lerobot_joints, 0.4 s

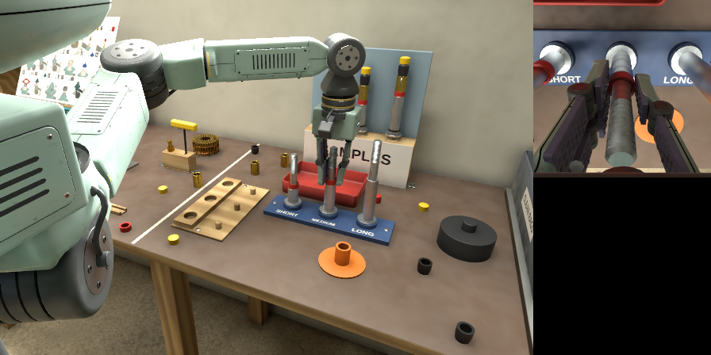R joints -31 107 89 89 73 91 121, 757 -140 870, 0 0 -100, 1 -100 0, 22. Torso joints 572. Base. Camera 66 -329 1236, 79 39 -47, 44 -90 -1
{"j1.pos": -31.2, "j2.pos": 107.1, "j3.pos": 88.8, "j4.pos": 89.0, "j5.pos": 73.0, "j6.pos": 91.4, "j7.pos": 121.1, "grip.pos": 19, "t1.pos": 571.7, "forward.pos": 0.0, "left.pos": 0.0, "turn_left.pos": 0.0}

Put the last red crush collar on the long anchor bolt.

{"j1.pos": -31.2, "j2.pos": 107.0, "j3.pos": 88.9, "j4.pos": 89.1, "j5.pos": 73.1, "j6.pos": 91.3, "j7.pos": 121.0, "grip.pos": 35, "t1.pos": 571.6, "forward.pos": 0.0, "left.pos": 0.0, "turn_left.pos": 0.0}
